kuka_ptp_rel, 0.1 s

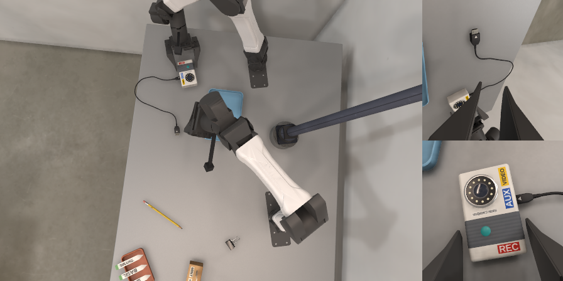R joints -26 26 110 64 60 53, 338 -307 875, -5 58 -82, 100 9 0, 75. L joints 60 9 95 39 106 -49, 343 -30 1010, 52 -36 -78, 80 -12 59, 26. Camera 306 118 1845, -3 -13 -99, -99 11 2

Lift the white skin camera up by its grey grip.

R: PTP_REL {A1 0.19, A2 0.01, A3 0.69, A4 -0.81, A5 -0.08, A6 0.20}
